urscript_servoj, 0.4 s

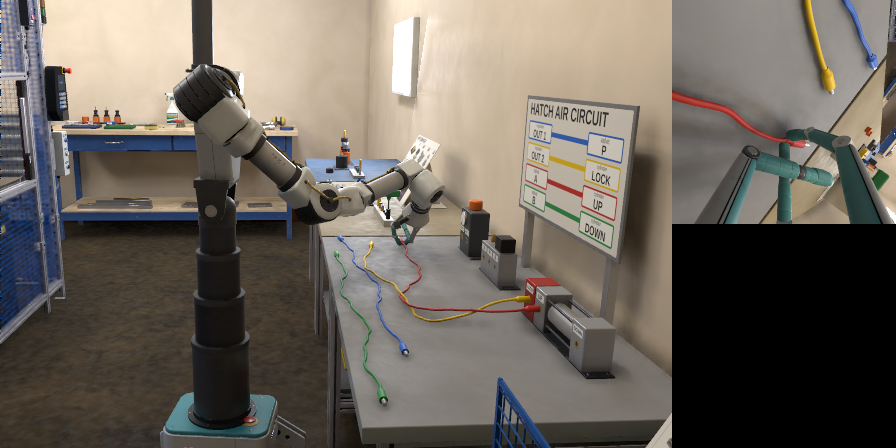R joints 40 -14 -44 64 54 -79 -58, 525 317 13, -18 65 -74, -19 72 67, 35, tips 0 53 154, 7 5 200, -8 5 200. Torso joints 422. Base. Camera 402 -1666 545, -5 97 -23, 100 5 1
servoj([0.7067, -0.2393, -0.7633, 1.1253, 0.9480, -1.3862, -1.0109])
rq_move(204)
set_thumb([0.000, 0.053, 0.154])
set_index([0.007, 0.005, 0.200])
set_middle([-0.008, 0.005, 0.200])
set_torso([0.422])
set_base([0.000, 0.000, 0.0000])

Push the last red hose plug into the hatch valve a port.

servoj([0.6197, -0.1531, -0.7336, 1.4374, 0.7936, -1.4554, -0.6995])
rq_move(182)
set_thumb([0.000, 0.053, 0.155])
set_index([-0.021, 0.003, 0.189])
set_middle([0.020, 0.002, 0.189])
set_base([0.000, 0.000, 0.0005])
